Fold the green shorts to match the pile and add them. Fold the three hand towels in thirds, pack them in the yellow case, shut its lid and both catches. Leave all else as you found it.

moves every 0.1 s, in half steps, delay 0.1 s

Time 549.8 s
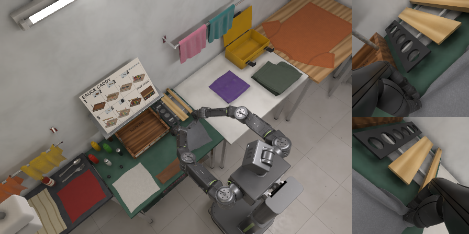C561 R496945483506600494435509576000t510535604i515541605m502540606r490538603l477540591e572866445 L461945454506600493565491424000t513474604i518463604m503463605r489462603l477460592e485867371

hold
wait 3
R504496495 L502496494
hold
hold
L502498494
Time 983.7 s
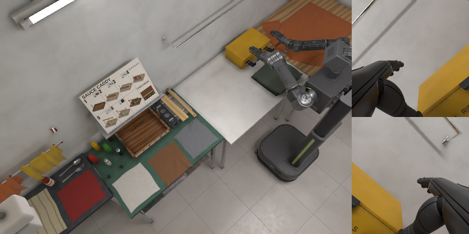C561 R658909636458577549451436558081t512495604i521614589m503620594r487614589l470600576e761878587 L617909601458577549550564441080t512503605i521387589m503381594r487385589l470400576e626833522

R490498509 L490498509t498500500 B494500500
R491498505 L491498505
B498500500
hold
hold
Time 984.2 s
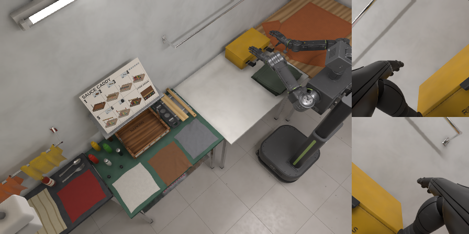C561 R657909637458577549451436559081t512495604i521614589m503620594r487614589l470600576e761879586 L616909602458577549550564441080t510503605i521387589m503381594r487385589l470400576e627834521

hold
hold
R502512494504500501500 L504512495504508501500e484520496
R505526493507500505500 L507526492507518505500e471538493
R506538490508500507500 L512538492510526506500e459556488
R508540490510498508500 L513540490510528506500e458558486
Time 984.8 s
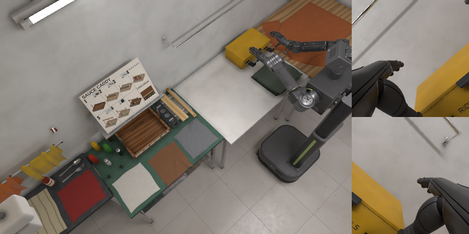C561 R658912636457574551452433557081t512495604i521614589m503620594r487614589l470600576e761882585 L618912601461574554544567440080t510503605i521387589m503381594r487385589l470400576e623838520

R508542490510498508500 L513542490510528506500e461562485
R508542490510500506500e500526485 L513542490510526506500e464562482
R505538493509500506500e494532483 L507538492509520504500e474560485
R501532498507500505500 L504532495509510504500e485556490
R498528499505500504500 L498528499507504503500e492550493
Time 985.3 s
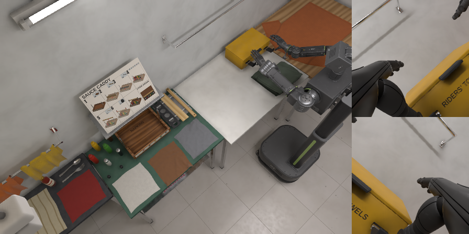C561 R659920635453569555455427552081t512495604i521614589m503620594r487614589l470600576e761888581 L620921601467569564531572438080t510503605i521387589m503381594r487385589l470400576e616850517

R498528499505500504500 L498528499507502503500e498548495
R498528499505500504500 L496528499506500502500e497546492
R498528499505500504500 L496528499506500502500e498550493
R497526501505500504500 L496528499506500502500e499548491
R498526499 L496526499506500502500e501544492
